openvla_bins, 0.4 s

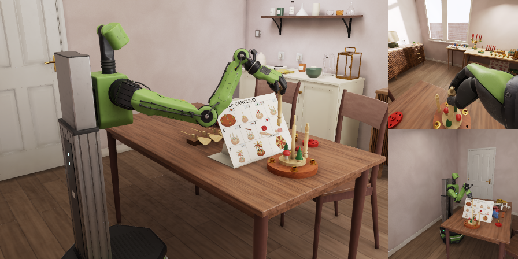R 366 -166 1609, 46 70 55, 69 10 -72, 13, tips 15 32 124, 23 61 125, 6 60 125, -10 43 56. Base. Camera 672, -2 -95 -30

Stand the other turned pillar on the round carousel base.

124 194 101 127 169 141 0 128 128 128 128 128 128 128 128 128 128 128 128 128 128 128
